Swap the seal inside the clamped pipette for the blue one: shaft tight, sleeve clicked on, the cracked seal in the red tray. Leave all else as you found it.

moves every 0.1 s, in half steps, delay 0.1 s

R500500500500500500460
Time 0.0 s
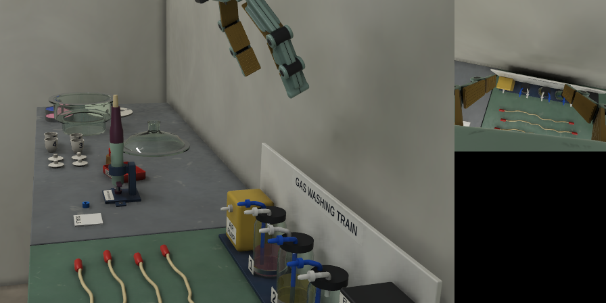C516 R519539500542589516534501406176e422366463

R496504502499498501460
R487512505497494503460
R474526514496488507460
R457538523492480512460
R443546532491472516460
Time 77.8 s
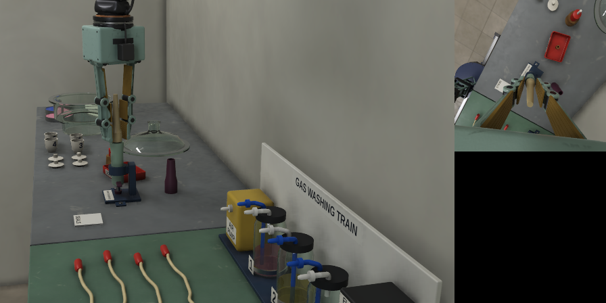C516 R436586600500600500576500566034e410401545

R500500500500454500500
R500502500500434500500
R500500500500422500500
R500498500500418500500
R500500500500418500500
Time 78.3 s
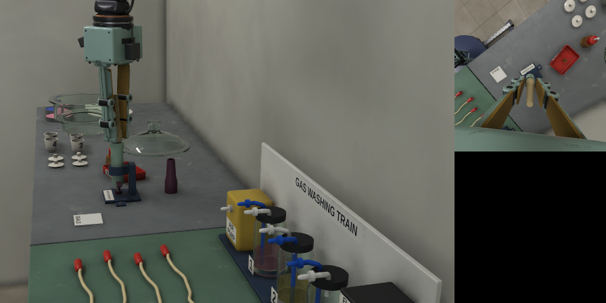C516 R436586600500600500536500593034e410400545

R500500500500420500500
R500500500500420500500
R500500500500420500500
R500500500500420500500
R500500500500418500500
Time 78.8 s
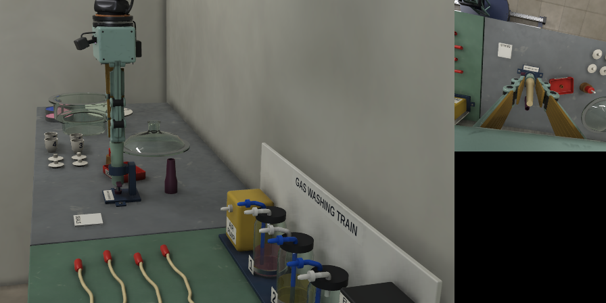C516 R436586600500600500461500592034e410400545

R500500500500418500500
R500500500500420500500
R500500500500420500500
R500500500500420500500
R500500500500420500500
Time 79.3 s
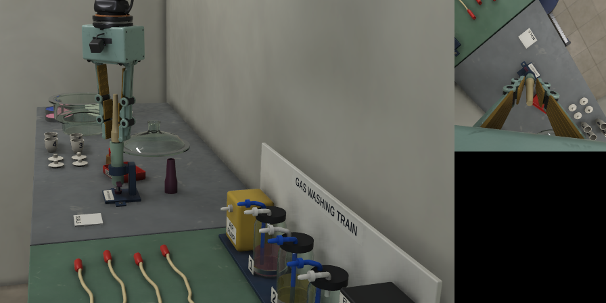C516 R436586600500600500405500532034e410400545

R500500500500420500500
R500500500500420500500
R500500500500418500500
R500500500500418500500
R500498500500420500500
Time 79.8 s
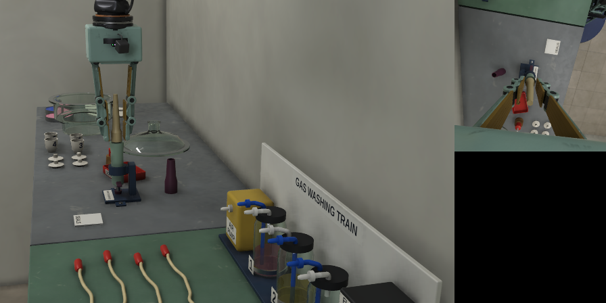C516 R436586600500600500407500464034e410400545

R500500500500420500500
R500500500500428500500
R500500500500444500500
R500500500500464500500
hold
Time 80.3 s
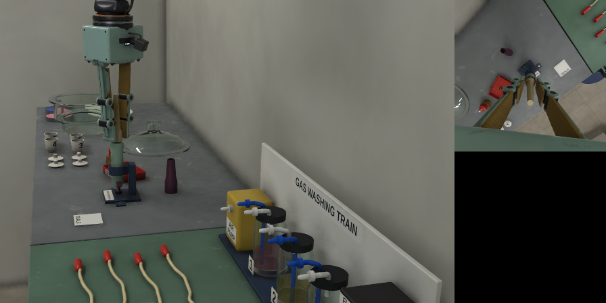C516 R436586600500600500454500411034e410400545

hold
hold
R500500500500500500466
hold
hold
hold
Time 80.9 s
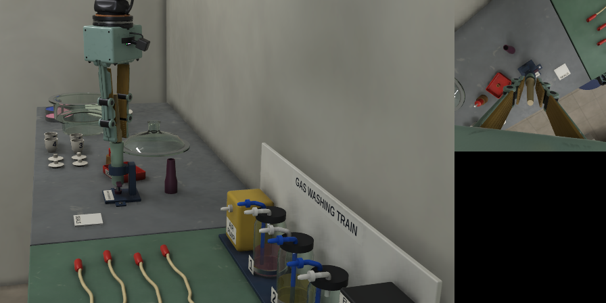C516 R436586600500600500457500410030e410400545

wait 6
R501500499
hold
hold
R500500500500518500500
R500500500500538500500
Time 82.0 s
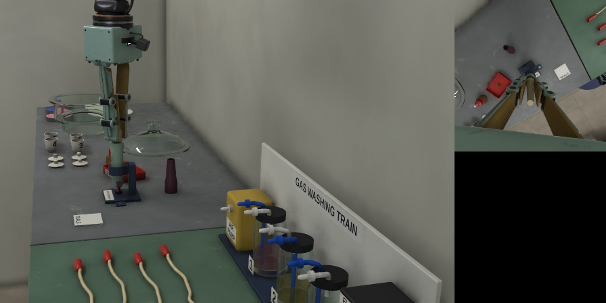C516 R436586600500600500457500410023e410400545

R500500500500558500500
R500500500500574500500
R500500500500580500500
R500500500500580500500
R500500500500582500500
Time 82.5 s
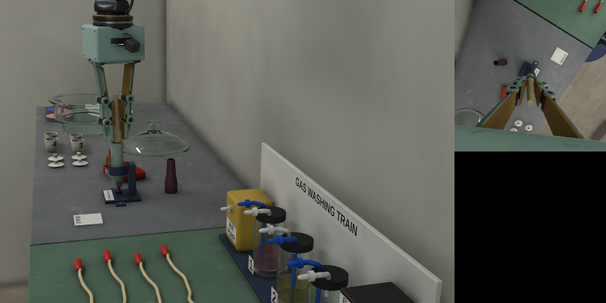C516 R436586600500600500415500447023e410400545

R500500500500582500500
R500500500500580500500
R500500500500580500500
R500500500500580500500
R501500499500582500500
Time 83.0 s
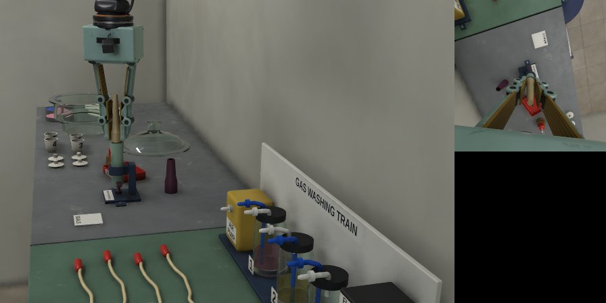C516 R436586600500600500402500521023e410400545

R500500500500582500500
R500500500500580500500
R500500500500580500500
R500500500500580500500
R500500500500582500500
